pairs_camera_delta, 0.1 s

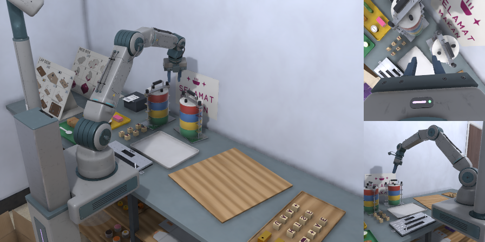R -40 -213 1982, -6 70 71, 98 -7 16, 40. Base. Camera 1091, 1 -88 -47

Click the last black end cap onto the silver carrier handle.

done
